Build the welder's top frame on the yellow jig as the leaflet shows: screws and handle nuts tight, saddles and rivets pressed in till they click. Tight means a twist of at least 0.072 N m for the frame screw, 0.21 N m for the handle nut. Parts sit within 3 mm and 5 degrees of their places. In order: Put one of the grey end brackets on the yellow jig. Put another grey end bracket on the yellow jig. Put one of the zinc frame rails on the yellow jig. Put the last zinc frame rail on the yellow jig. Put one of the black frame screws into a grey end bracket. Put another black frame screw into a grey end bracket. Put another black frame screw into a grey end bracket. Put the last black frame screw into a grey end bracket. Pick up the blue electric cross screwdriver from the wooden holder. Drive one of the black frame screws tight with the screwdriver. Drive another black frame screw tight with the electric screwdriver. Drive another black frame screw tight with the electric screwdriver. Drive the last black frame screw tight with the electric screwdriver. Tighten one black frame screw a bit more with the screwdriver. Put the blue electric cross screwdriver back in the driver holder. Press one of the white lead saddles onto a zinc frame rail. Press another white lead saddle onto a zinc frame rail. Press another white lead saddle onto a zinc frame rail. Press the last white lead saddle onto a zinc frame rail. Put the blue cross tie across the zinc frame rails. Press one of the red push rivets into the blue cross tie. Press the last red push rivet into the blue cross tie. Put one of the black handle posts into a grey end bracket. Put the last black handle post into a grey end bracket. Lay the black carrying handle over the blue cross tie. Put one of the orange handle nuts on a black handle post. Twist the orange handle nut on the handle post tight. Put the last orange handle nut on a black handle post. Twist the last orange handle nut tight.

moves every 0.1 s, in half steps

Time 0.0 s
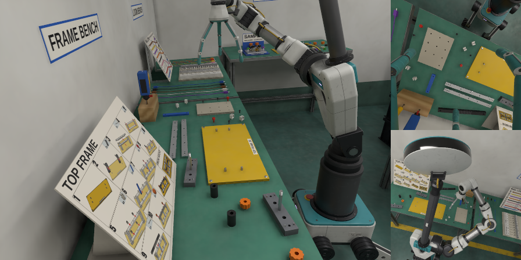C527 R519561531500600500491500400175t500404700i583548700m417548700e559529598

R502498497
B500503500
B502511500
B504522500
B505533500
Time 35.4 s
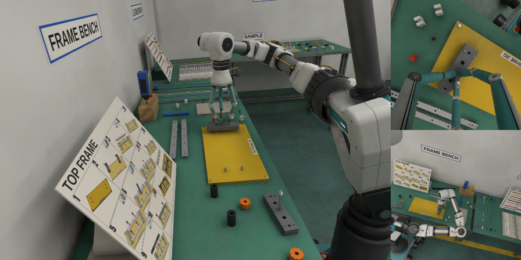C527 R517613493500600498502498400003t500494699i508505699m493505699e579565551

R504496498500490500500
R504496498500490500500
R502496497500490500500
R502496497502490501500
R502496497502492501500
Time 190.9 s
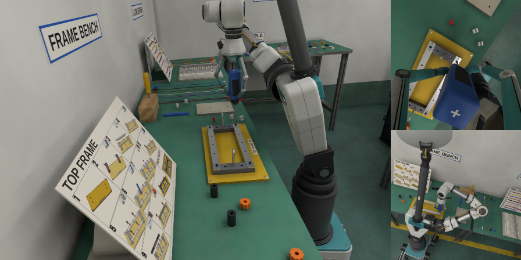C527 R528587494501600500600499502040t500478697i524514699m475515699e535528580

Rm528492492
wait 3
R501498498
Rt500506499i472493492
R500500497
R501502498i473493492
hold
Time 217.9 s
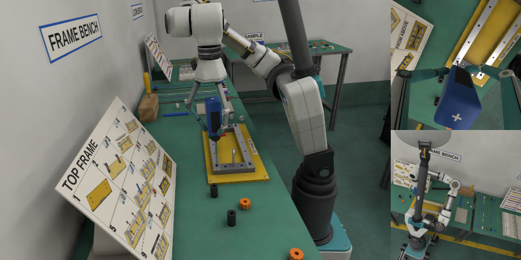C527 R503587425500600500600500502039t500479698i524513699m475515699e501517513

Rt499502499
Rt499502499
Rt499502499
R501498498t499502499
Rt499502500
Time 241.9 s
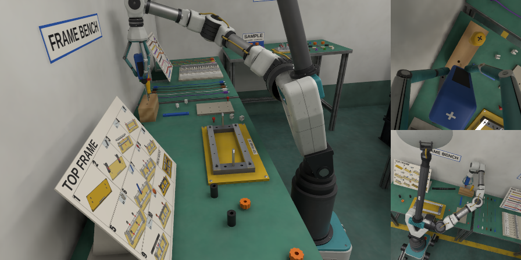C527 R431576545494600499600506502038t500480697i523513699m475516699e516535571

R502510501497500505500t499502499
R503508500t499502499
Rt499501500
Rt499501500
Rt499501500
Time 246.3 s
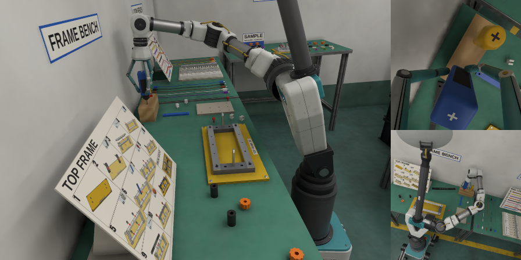C527 R431595545491600498600509502038t500480697i524513699m475515699e519544578

Ri501501500m499501500
Rt500498500i501501500m499501500
R501498498t500498500i501501499m499501499
Rt500497500i501502500m498502500
Rt500488501i507506500m492505500
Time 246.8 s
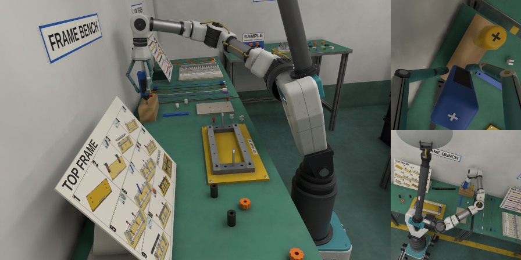C527 R431595545491600498600509502046t500476697i527514699m471517699e518544577

Rt500486502i508506501m491505501
Rt500488501m494503500
Rt500494501m499500500
Rm502499500
hold
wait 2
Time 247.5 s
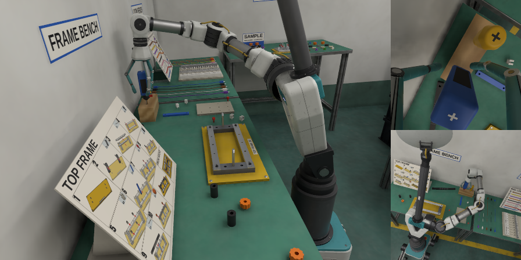C527 R431595545491600498600509502066t500461699i534520700m466520699e518544577

R502482497
R502464497501500496500
R505442496502500494500
R506428495501500491500
R506418495501500491500
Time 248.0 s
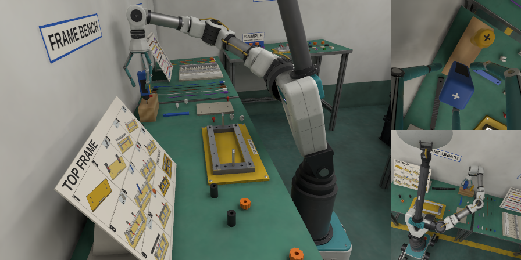C527 R431587545494600499600506502066t500461699i534520700m466520699e517540574

R503414495501500491500
R505414496503502492500
R508418496502504494500e484460454
R513430499502508497500
R514446500501510498500
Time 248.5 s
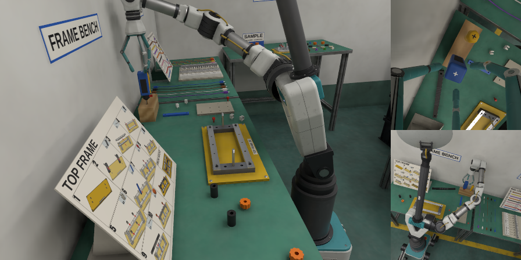C527 R433568545500600500600500499066t500461699i534520700m466520699e513531565

R513466502
R507484500500504500500
hold
hold
hold
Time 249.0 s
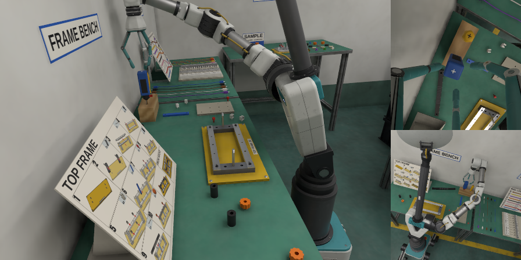C527 R434566545500600499600500496066t500461699i534520700m466520699e514530564

R517498504500508500500t500503500i497498500m502498500e510498510
R532500513500516500500t500508500i492496500m507496500
R553502525500528500500t500512500i489494500m510494500e545496544
R567504533500536500500t500512500i489494500m510494500
R575504536500542500500t500511500i490494500m510494500
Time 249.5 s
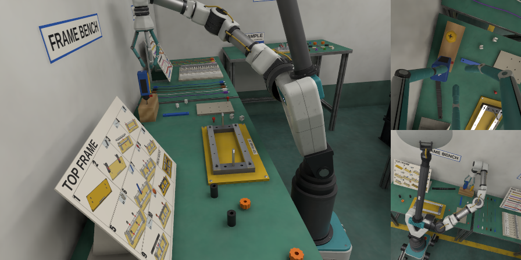C527 R441566549500600500598500482042t500473700i524514700m475514699e521528571

R575506536500544500500t500505499i494496498m506496499
R563524535500544500500t500501500i498499500m501499500
R550542533501544498500t500501500i498499500m501499500
R538560532500544497500t500509498i490494497m510495497
R531568532498544499500t500501500i499500500m501500500
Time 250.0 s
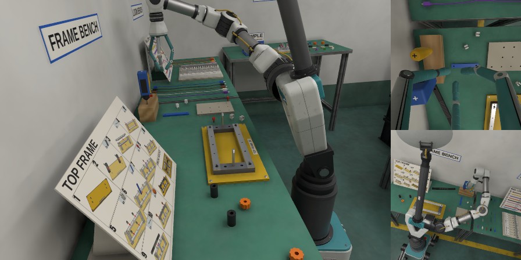C527 R455575558500600500585500447019t500483698i513507698m486508698e534534583

R530570531498544499500t500499501m499501501
R531570532500542500500i506503502m496502502
R530570531500542500500
R530572531500542500500
R527576527500542500500
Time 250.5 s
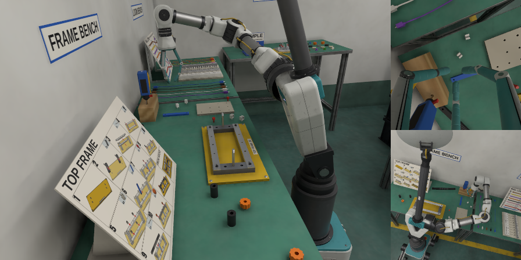C527 R462592565499600500563500422028t500480700i518510699m483510699e542543592

R523584523500542500500
R517594517500540500500
R514600512500534500500
R508588506500522500500
R503566502
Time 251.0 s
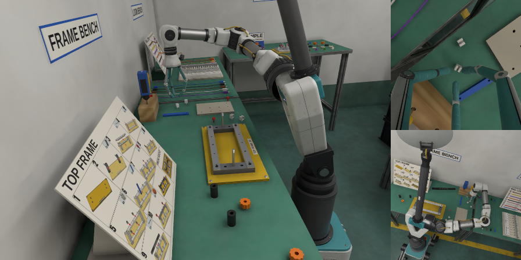C527 R465613569500600500541500409028t500480700i518510699m483510699e548553597

R501542498
R502528497
R502514497500500500500
hold
hold
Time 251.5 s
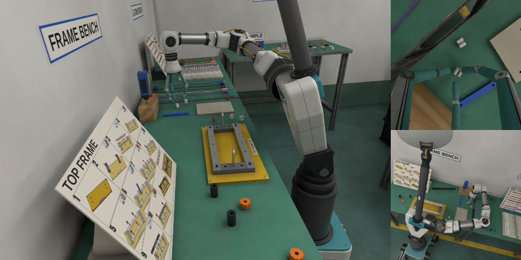C527 R465618569500600500540500409028t500480700i518510699m483510699e548556598

hold
R503506500500496500500e501498498
R504516498500494500500
R504520498
R502520497500496500500
R501516498
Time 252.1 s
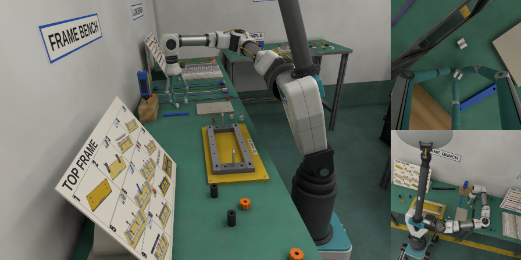C527 R465621569500600500543500410028t500480700i518510699m483510699e549556598

R501512498
hold
hold
hold
hold
Rt500506500i496498500m504498500
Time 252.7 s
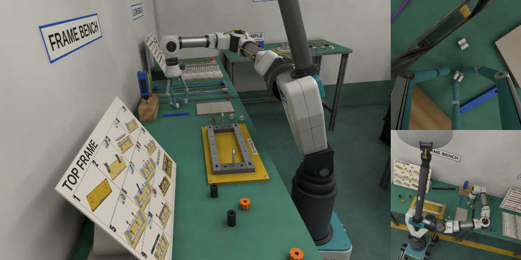C527 R465623569500600500544500410027t500480700i518510699m483510699e549557598

hold
Rt500506500i496498500m504498500
Rt500506500i496498500m504498500
Rt500506500i496498500m504498500
Rt500506500i496498500m504497500
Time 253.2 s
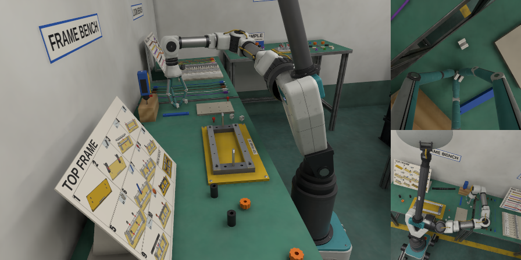C527 R465623569500600500544500410010t500491700i511506699m489507699e549557598

Rt500506500i496498500m504497500
Rt500506500i496498500m504497500
Rt500502499i498499499m502499499
Rt500505497i493495497m508496497
Rt500507496i491494495m510494495
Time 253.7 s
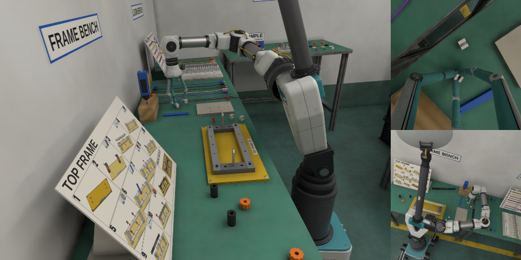C527 R465623569500600500544500410006t500494700i510506700m491505700e549557598

Rt500508497
Ri490495496
Rt500507498i491495497m509495497
hold
hold
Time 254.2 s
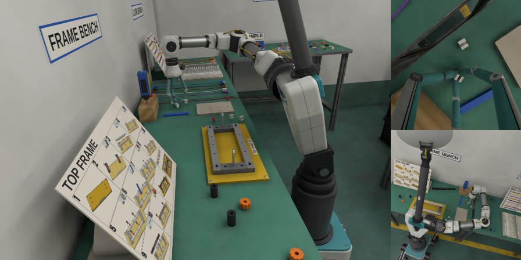C527 R465623569500600500544500410005t500495699i510506699m491506700e549557598

R502490497
R502482497
R502478497
R502476497
R507468490500496500500
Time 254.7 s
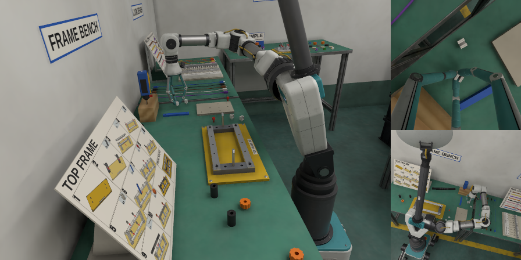C527 R465620568500600500544500410005t500495699i510506699m491506700e549556598

R511458481500492500500
R515450472502488501500
R516450470502486501500
R513464478
hold
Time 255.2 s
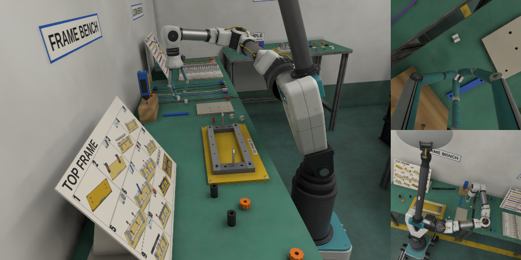C527 R468611564499600500551501414005t500495699i510506699m491506700e549554597

Rt500506498i490495496m510495496
hold
hold
R509494477498492499500
R518490451500482500500
R529484415500470500500e489484492
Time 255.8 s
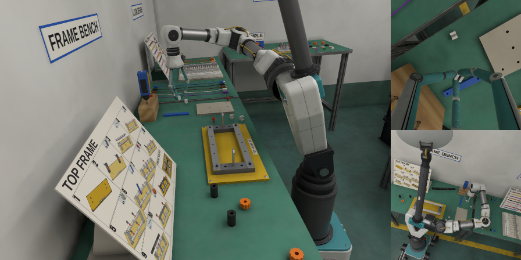C527 R469611560500600500555500416005t500495699i510506699m491506700e548553597

R538480392500464500500
R542480378500458500500
R543480374500456500500
R543482371498456499500e460472474
R543484371498458499500
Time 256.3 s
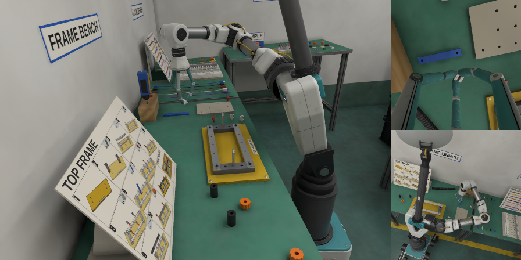C527 R476607538499600500576501435005t500495699i510506699m491506700e542547593

R544488369498462496500
R541494370498464496500e442466454
R538498370496466495500
R537498369498468496500
R538498370496468495500
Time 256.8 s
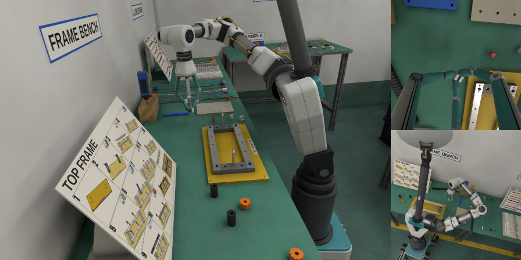C527 R485606506502600500592498461005t500495699i510506699m491506699e527538581

R539498369496468495500e432470430
R540502371496468495500i490496497
R539500373497468498500
R540502371497468498500
R538502370497468498500e437482402
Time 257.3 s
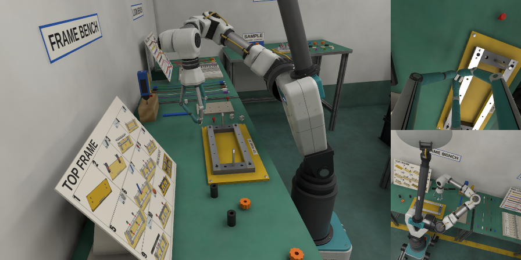C527 R493606477505600499599495485005t500495699i509506699m491506700e511531562

R538502375496470495500
R536504383498472496500
R530508406497482498500
R525514430
R519518445
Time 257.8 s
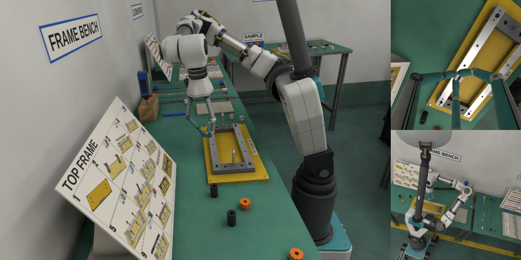C527 R499608453508600499600492503005t500495699i509506699m491506700e500528541

R518520451
R518520454e486500458
R517520458
R512518472
R506518485
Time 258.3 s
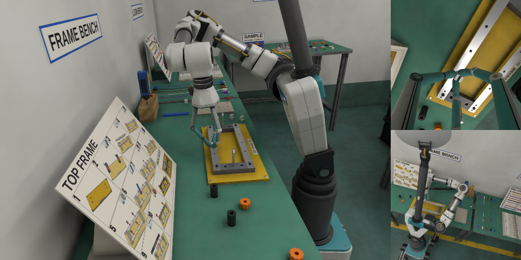C527 R503613444508600499600493503005t500495699i509506699m491506700e497528532

R501514496
R503510500
hold
R501502498
hold
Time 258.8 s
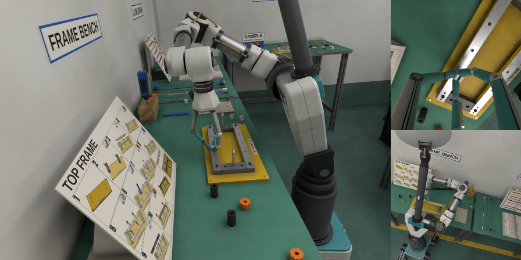C527 R502615444508600498600492503005t500495699i509506699m491506700e496529532

hold
Rt500505498i489496496m511496495
hold
hold
R501500498
hold
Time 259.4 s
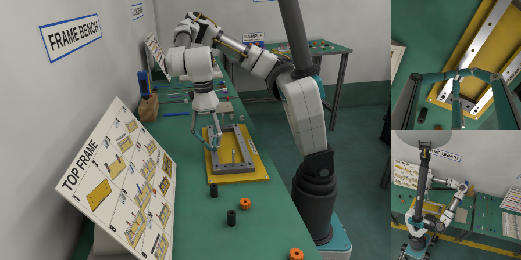C527 R502615444508600498600493503005t500495699i509506699m491506699e496529532

hold
hold
R503500500
R504502498
R504502498
R504502498
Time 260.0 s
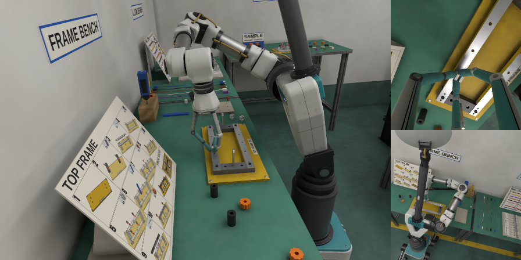C527 R503616444508600498600493503005t500495699i509506699m491506699e496529532

hold
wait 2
R501500498
R501502498
hold
R501502498
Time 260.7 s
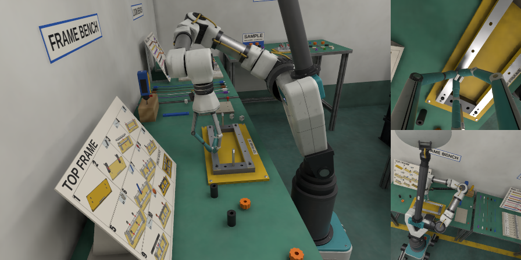C527 R503617444508600498600492503005t500495699i509506699m491506699e496529532

hold
hold
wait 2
R501500498
R501502498
hold
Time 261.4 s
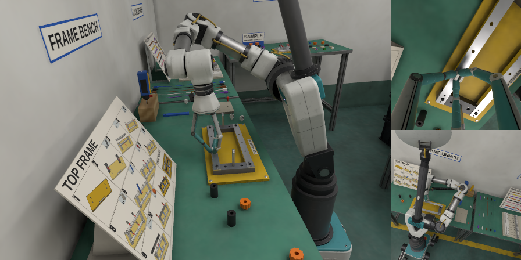C527 R503617444508600498600492503005t500495699i509506699m491506699e496530532

R504502498
R504502498
R501504498
R501502498
hold
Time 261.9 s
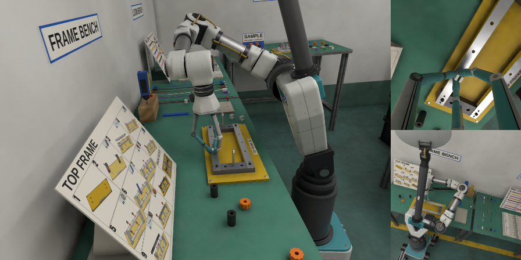C527 R503618444508600498600492503005t500495699i509506699m491506699e495530531

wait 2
R501500498
R501502498
hold
R501504498
hold
R501506498
hold
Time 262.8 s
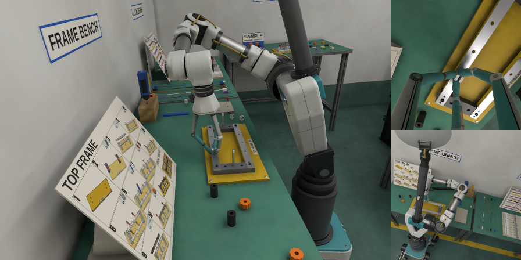C527 R503618444508600498600492503005t500495699i509506699m491506699e495530531

Rt500507498i491494497m509494497
R501508498
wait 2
R501504498
R501500498
R501498498
R501494498
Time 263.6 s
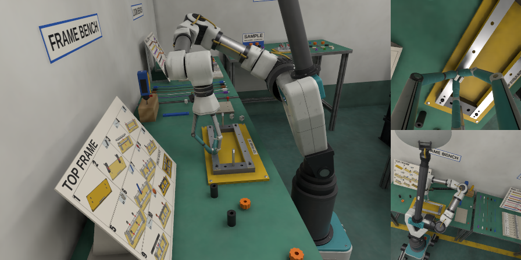C527 R503618444508600498600492503005t500495699i509506699m490506699e495530531

R501492498
R502490497
R502490497
hold
hold
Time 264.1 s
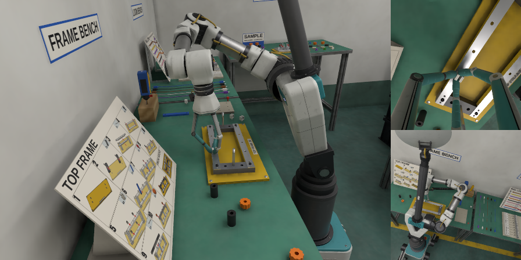C527 R503617444507600499600493503005t500495699i509506700m491506699e496530531

hold
R501498498
R501500498
R501502498
R501502498
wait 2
Rt500503499i495497498m505497498
Rt500499500i500500501m501500500
Ri501501500m499501500
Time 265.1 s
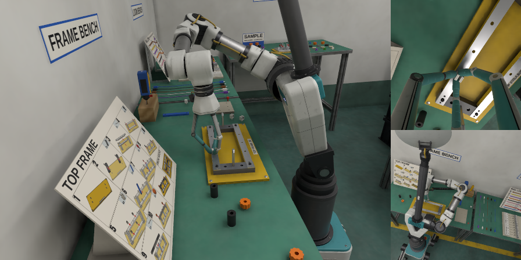C527 R503618444508600498600492503006t500494700i509506700m490507700e495530531

Rt500498500i502501500m498501500
Rt500498500i503501500m498501500
Rt500497500i503501500m497501500
Rt500489500i507504500m493504500
Rt500488500i507504500m492504500
Ri504502500m495502500
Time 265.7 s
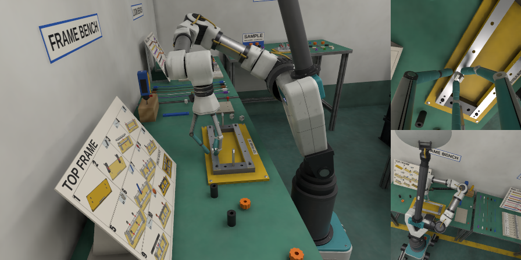C527 R503618444508600498600492503025t500483700i517510700m483510700e495530531

Rm499500500
Rm501499500
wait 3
R501490498
R501480498
R503466500
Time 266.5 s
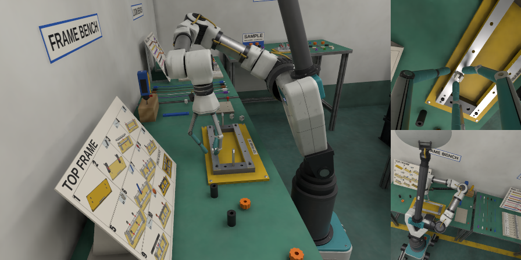C527 R502617444508600498600492503028t500480700i518511700m482510700e496530532

R500458507502502501500
R484458543502512504500
R469462581501524508500e543482587
R461466610502534511500
R461470620503538510500
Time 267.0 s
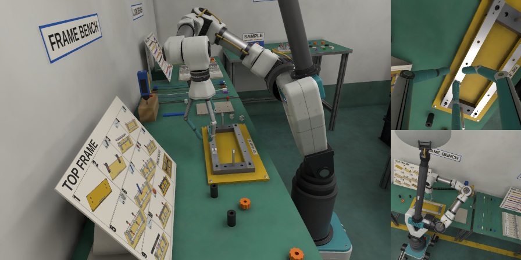C527 R498608456503600498600497491028t500480700i518511700m482510700e503526544

R466480621504540508500
R471490620503542502500
R479498620502544501500
R480500621502546501500e570528599
R480500621502546501500
